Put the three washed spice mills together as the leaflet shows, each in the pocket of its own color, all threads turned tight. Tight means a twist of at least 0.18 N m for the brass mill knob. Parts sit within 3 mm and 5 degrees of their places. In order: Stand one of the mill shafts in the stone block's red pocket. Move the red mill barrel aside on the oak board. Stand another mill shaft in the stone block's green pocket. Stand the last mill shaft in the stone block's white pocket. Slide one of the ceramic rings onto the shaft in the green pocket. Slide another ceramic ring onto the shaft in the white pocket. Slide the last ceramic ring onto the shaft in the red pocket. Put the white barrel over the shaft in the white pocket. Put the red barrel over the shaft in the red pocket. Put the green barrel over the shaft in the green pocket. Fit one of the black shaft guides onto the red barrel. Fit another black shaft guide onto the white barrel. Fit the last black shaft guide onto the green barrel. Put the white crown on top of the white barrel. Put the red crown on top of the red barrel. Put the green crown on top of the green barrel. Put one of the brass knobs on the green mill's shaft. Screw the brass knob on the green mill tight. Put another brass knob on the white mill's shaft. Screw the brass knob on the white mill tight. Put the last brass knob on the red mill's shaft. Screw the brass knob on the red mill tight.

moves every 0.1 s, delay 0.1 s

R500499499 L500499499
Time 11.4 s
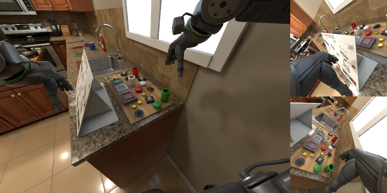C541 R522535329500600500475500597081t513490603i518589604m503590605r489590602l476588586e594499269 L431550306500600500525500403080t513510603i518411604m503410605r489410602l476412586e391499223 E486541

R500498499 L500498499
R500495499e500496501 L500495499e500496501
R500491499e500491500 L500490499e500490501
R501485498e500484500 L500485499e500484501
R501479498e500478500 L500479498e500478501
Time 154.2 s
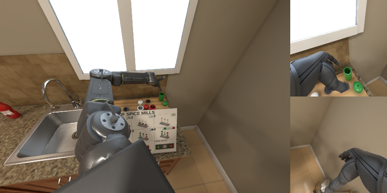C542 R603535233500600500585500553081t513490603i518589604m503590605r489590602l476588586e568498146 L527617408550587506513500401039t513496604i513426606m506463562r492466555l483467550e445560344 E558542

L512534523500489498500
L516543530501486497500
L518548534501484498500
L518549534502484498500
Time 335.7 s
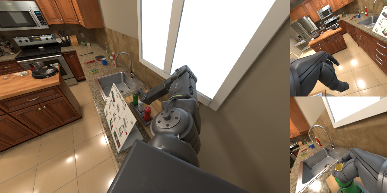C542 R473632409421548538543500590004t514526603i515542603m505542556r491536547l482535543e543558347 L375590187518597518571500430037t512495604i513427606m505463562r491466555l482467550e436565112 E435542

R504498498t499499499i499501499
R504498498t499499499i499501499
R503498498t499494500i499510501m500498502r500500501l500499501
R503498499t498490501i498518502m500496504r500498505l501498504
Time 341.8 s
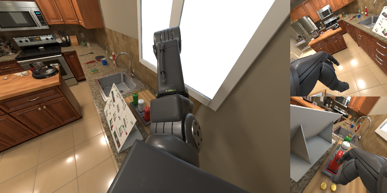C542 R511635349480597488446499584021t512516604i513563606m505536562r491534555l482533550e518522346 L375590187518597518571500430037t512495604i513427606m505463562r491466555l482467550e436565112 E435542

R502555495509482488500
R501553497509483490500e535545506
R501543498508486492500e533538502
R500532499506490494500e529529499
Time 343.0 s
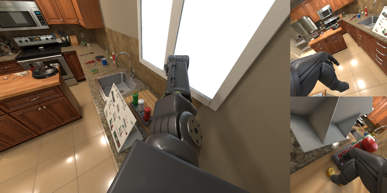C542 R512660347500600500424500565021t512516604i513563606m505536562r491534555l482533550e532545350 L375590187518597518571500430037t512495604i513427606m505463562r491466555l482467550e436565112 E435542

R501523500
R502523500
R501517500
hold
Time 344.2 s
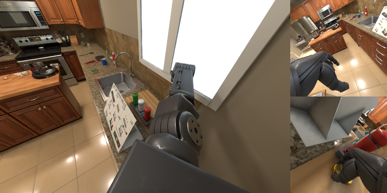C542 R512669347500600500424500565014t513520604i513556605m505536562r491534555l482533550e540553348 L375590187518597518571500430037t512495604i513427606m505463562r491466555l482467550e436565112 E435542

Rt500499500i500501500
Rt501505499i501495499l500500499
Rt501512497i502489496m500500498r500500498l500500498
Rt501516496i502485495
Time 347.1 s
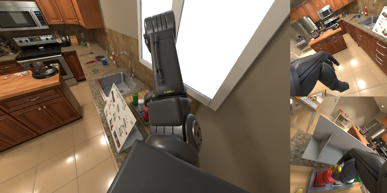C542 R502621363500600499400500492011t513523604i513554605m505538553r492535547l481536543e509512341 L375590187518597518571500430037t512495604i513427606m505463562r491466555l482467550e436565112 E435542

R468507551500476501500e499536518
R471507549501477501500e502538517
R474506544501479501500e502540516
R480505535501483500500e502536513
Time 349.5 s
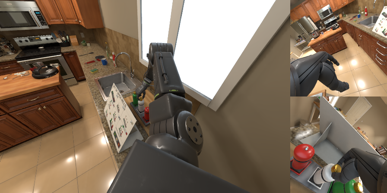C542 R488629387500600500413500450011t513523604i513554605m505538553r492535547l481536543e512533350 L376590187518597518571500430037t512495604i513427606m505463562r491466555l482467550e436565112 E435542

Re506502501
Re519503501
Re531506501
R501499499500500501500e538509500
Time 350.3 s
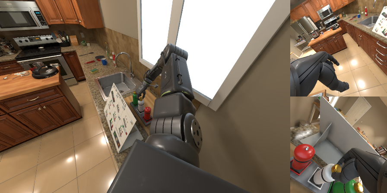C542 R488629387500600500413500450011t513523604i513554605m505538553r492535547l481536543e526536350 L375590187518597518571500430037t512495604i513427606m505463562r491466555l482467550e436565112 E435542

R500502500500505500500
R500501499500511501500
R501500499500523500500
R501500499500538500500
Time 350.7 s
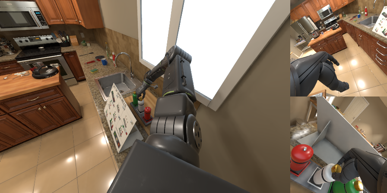C542 R488630387500600500410500457011t512523604i513554605m505538553r491536547l481536542e530538350 L375590187518597518571500430037t512495604i513427606m505463562r491466555l482467550e436565112 E435542

R500500500500553500500
R501500500500563500500
R502500500500568500500
R504500499499570500500
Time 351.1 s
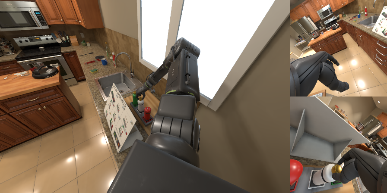C542 R487630387499600500401499511011t510522604i513553605m505538553r491536547l481536542e534531347 L375590187518597518571500430037t512495604i513427606m505463562r491466555l482467550e436565112 E435542

R505501498499569500500t504515496
R504501496498568500500e543527489
R502501496498568499500
R501501498499569499500
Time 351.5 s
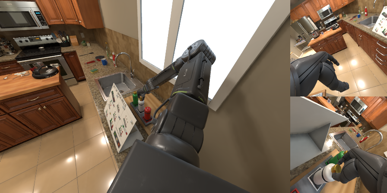C542 R488630387499600500436500577011t511522604i513554605m505538553r491536547l481536542e548532342 L375590187518597518571500430037t512495604i513427606m505463562r491466555l482467550e436565112 E435542

R500500500500570499500
R501500500501564499500
R501500499501545500500
hold
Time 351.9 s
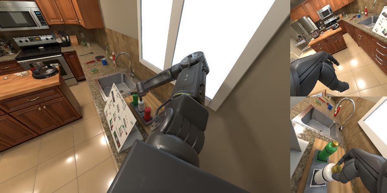C542 R488630387499600499504501600011t511522604i513554605m505538553r491536547l481536542e549542344 L375590187518597518571500430037t512495604i513427606m505463562r491466555l482467550e436565112 E435542

R502500499500509500500
hold
hold
R500500500500499499500t504514496i502487496
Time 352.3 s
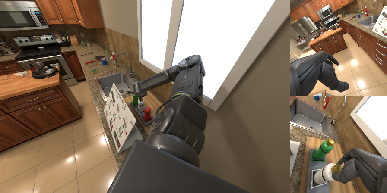C542 R488630387499600500517500598011t511522604i513554605m505538553r491536547l481536542e547546345 L375590187518597518571500430037t512495604i513427606m505463562r491466555l482467550e436565112 E435542

R500499501500495499500t502507499i501494499
R501499501500483500500t499500500i500501500
R501499501500469500500t499499500
R502499500501453500500t499498500i500501500
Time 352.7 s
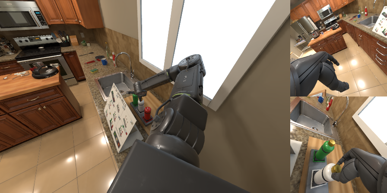C542 R488630387500600499508501600013t512521605i513555605m505538553r491536547l481536542e547545345 L375590187518597518571500430037t512495604i513427606m505463562r491466555l482467550e436565112 E435542

R501499499500442500500t499498500i500502500
R502499499500436500500t500498500i500503500
R502499499500434501500t500498500
R502498500501438501500t500499500m500500502r500500501l500500501
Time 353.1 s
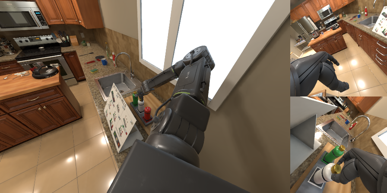C542 R488630387501600499450501586016t511519605i513558605m505538553r491536547l481536542e550537342 L375590187518597518571500430037t512495604i513427606m505463562r491466555l482467550e436565112 E435542

R500497501501443502500t501500500i500501500m500500505r500499503l500499503
R498497501501446502500i500501500m500499506l501498504e449479512
R497499498500442501500i500501500r500498505l501498504
R499500497499438500500i500501500m500500502l500500502
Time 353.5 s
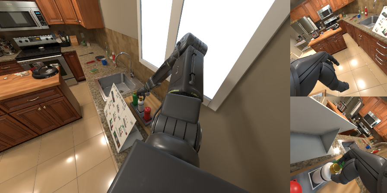C542 R488630388500600501408500540017t512518605i513559605m505537558r491535550l482534546e538527344 L375590187518597518571500430037t512495604i513427606m505463562r491466555l482467550e436565112 E435542

R502500497499434499500m500500502r500500503l500500501
R503500498499433499500r500500502l500500501
R503500498499433500500m500500502e474536514
R503500498499439500500r500500502l500500501
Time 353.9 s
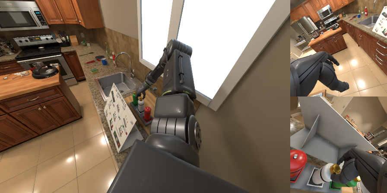C542 R487629387500600501405500469018t513518605i513560605m505537560r491534553l481534548e528532348 L375590187518597518571500430037t512495604i513427606m505463562r491466555l482467550e436565112 E435542

R503500498499458500500m500500501l501500501
Rm500500501
R502499498499492500500
Rl500500501
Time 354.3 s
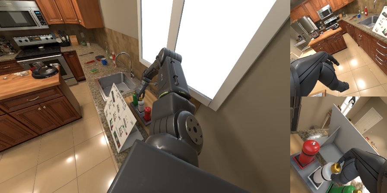C542 R488630387500600500429500430018t513518605i513560605m505537562r491534555l482534549e522540351 L376590187518597518571500430037t512495604i513427606m505463562r491466555l482467550e437565112 E435542

hold
hold
Rl500499501
hold
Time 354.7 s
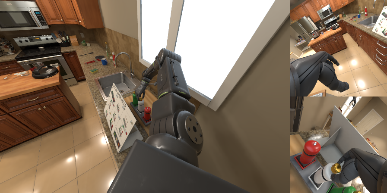C542 R488630387500600499429500429018t513518605i513560605m505537562r491534555l482534550e521541351 L375590187518597518571500430037t512495604i513427606m505463562r491466555l482467550e436565112 E435542

Rt500504500i500497500
R500499498501502500500t500506500i500496500
R500499498501503500500i500495500
R500499499501504500500t500505500i500495500l501500500
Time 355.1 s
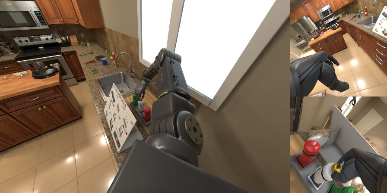C542 R488630387500600500429500430013t513522605i513558605m505537562r491534555l482533550e521541351 L376590187518597518571500430037t512495604i513427606m505463562r491466555l482467550e436565112 E435542

R501499499500511500500t500502499i500498499
R500499499500529500500t501508498i501493498m500500499r500500499l501500499
R500499499500549500500t502513496i502487496m500500497r500500497l500500498
R500499499500564501500t502516495i502485495l501500498e527468488
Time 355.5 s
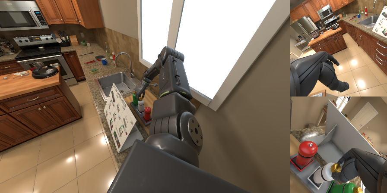C542 R488630387500600500417500444011t512523604i513556605m505537561r491534555l482533550e523539350 L376590187518597518571500430037t512495604i513427606m505463562r491466555l482467550e437565112 E435542

R501499499500572501500t502516495i502486496m500500497l501500498
R503499499500575501500m500500497r500500498l501500498
R504499499500574500500r500500498
R505500498499568499500m500500497r500500498l500500498
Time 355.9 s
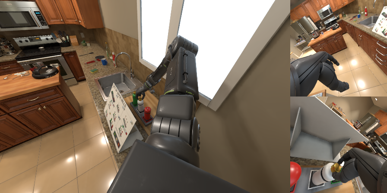C542 R487630388499600501402499517009t512524604i514556605m506537557r491534552l483533547e532529347 L375590187518597518571500430037t512495604i513427606m505463562r491466555l482467550e436565112 E435542

R504500497498561499500e552521486
R502500496498559499500t503514496i501485495m500500498r500500498l500500498e543531490
R500499497499563500500e525533497
R498499499501569500500t504515496m500501498r500501498l500501498
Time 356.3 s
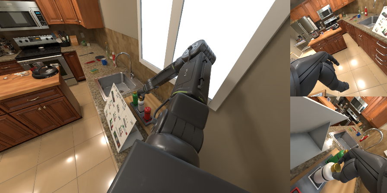C542 R489630387500600499436501577009t512524604i513556605m506537555r492534550l482533545e548532342 L375590187518597518571500430037t512495604i513427606m505463562r491466555l482467550e436565112 E435542

R498498501502573500500
R498498500502564499500
R499498500501543499500
R500499500501522499500r500501499l500501499
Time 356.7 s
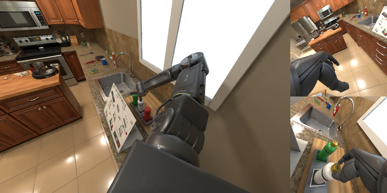C542 R488630387500600499506501600010t513524604i513555605m506538553r492535548l482534544e549543344 L375590187518597518571500430037t512495604i513427606m505463562r491466555l482467550e436565112 E435542

hold
hold
hold
R500499500500499501500t502512496i502489497
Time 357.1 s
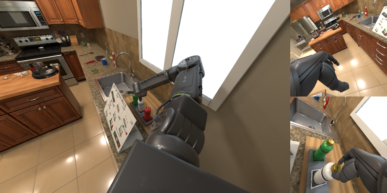C542 R488630387500600500518500598010t513524604i513555605m506538553r492535547l482535543e547547345 L375590187518597518571500430037t512495604i513427606m505463562r491466555l482467550e436565112 E435542

R500499501500495501500t501505499i501496499
R500499501500483500500t500499500i500501500
R501499500500469500500t500499500i500501500
R501499499500453500500t500498500i500501500
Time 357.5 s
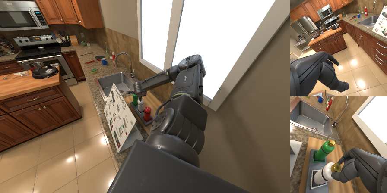C542 R488630387500600500508500600012t513523604i513557605m506538553r492535547l482535543e547546345 L375590187518597518571500430037t512495604i513427606m505463562r491466555l482467550e436565112 E435542

R502499499500442500500t500498500i500502500
R502499499500436500500t500498500i500502500
R503499499500434501500t500498500i500501500
R502498500501440501500
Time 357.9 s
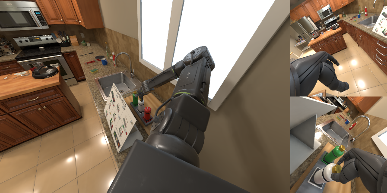C542 R488630387501600499449501586016t513520605i513559605m506538553r492535547l482535543e550537342 L375590187518597518571500430037t512495604i513427606m505463562r491466555l482467550e436565112 E435542

R500497501502447502500m500499503r500500502l500499503e457469509
R497497501501451502500i500501500m500499506r500499503e454479511
R497499499500448501500m500499506r500497504l501499505
R499500497499441500500m500500505r500499505l500500503
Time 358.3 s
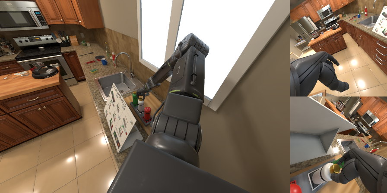C542 R488629388500600501410499543017t513518605i513559605m506537557r492535550l482534545e540528344 L375590187518597518571500430037t512495604i513427606m505463562r491466555l482467550e436565112 E435542

R502500497499436499500m500500503
R503500497499433499500r500501503l500500501
R503500498499433499500t499501500e476535514
R503500499499435500500
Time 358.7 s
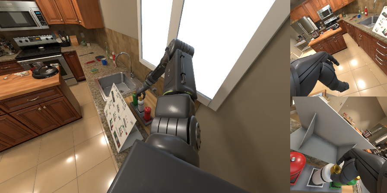C542 R487629387500600501403500474018t513518605i513560605m506536561r492534554l482534548e530532348 L375590187518597518571500430037t512495604i513427606m505463562r491466555l482467550e436565112 E435542

R503500499499452500500l500500501
R503500498499472500500m500500501
hold
Rr500500501
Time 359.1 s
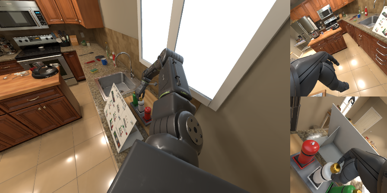C542 R488630387500600500428500430017t512519605i513560605m506536561r492534555l482533549e523541351 L376590187518597518571500430037t512495604i513427606m505463562r491466555l482467550e437565112 E435542

Rl501499501
hold
R501499499500501500500t500506500i500496500
R501499499500502500500
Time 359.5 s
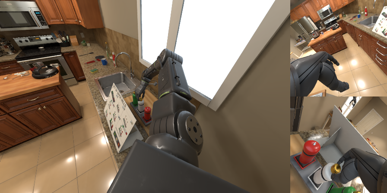C542 R488630387500600500429500429017t512519605i513560605m506536562r492534556l482533550e522541351 L375590187518597518571500430037t512495604i513427606m505463562r491466555l482467550e436565112 E435542

R501499499500503500500t500506500i500496500
R501499498500505500500t500500499i500495500
R501499498501515500500t501505498i501495499
R501499498501534500500t501512497i501490497m500500498r500500498l500500498e516481495
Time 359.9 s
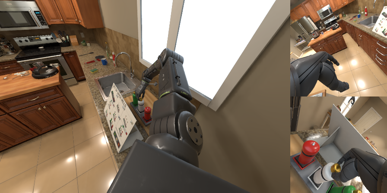C542 R488630387500600500427500432012t512522605i513556606m506536562r492534556l482533550e523541351 L375590187518597518571500430037t512495604i513427606m505463562r491466555l482467550e436565112 E435542

R500499499500552500500t502518495i502486495m500500497
R501499499500566501500r500500497l501500498
R502499499500573501500i502486496m500500497l501500498
R503499499500575501500m500500497r500500498
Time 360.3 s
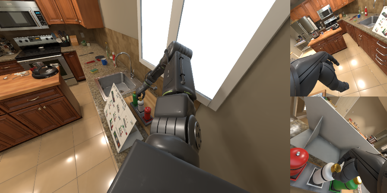C542 R487630387499600501402500480009t511524604i513555605m506536559r492534553l483533548e529534348 L375590187518597518571500430037t512495604i513427606m505463562r491466555l482467550e436565112 E435542

R504499500499574500500r500500498l500500498
R504500498499569499500t504516495m500500497r500500498l500500498
R503500497498565499500e549524487
R501500496498565499500m500500498r500500498l500500498
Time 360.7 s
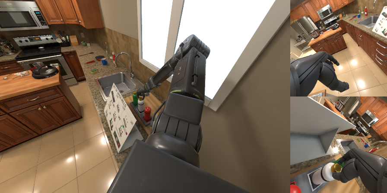C542 R489630388500600501418499557009t512524604i513556605m506536555r492534551l483533546e541528343 L375590187518597518571500430037t512495604i513427606m505463562r491466555l482467550e436565112 E435542

R499499497500569500500
R499499500501573500500m500501498r500500498l500501499
R499498500502572500500
R499498500501554500500
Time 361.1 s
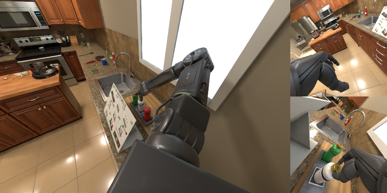C542 R488630387500600499480501598009t512524604i513556605m506537553r492534549l482533544e550539342 L375590187518597518571500430037t512495604i513427606m505463562r491466555l482467550e436565112 E435542

R499498500501532499500r499501499l500501499
hold
hold
R501499500
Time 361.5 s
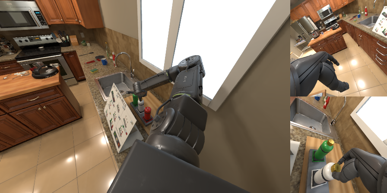C542 R488630387500600500518500598010t512524604i513556605m506537553r491535548l482534543e547546345 L375590187518597518571500430037t512495604i513427606m505463562r491466555l482467550e436565112 E435542

Rr500501499l500501500
Rt501508498i501492498
R500499500501498501500t500501500i500499500r500499500l500499500
R501499500501491501500t500499500i500501500r500499501l500499500
R501499500500478500500t500499500i500501500
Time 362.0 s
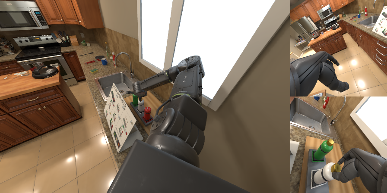C542 R488630387500600500517500598011t512524604i512556605m506537553r491535547l482535543e547547345 L375590187518597518571500430037t512495604i513427606m505463562r491466555l482467550e436565112 E435542

R501499500500462500500t500498500i500502500
R501499500500448500500t500498500i500503500
R501499499500439500500t500498500i500502500
R502500499500434500500
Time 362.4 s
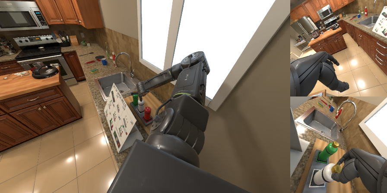C542 R488630387500600500485500599015t512520605i512559605m506537553r491534548l481534543e550541343 L375590187518597518571500430037t512495604i513427606m505463562r491466555l482467550e436565112 E435542

R503499500500435500500
R502498501501440501500m500500502r500500501l501500501
R499497501502444502500m500499505r500500503e452472511
R497497500501443502500t500499500l501499504
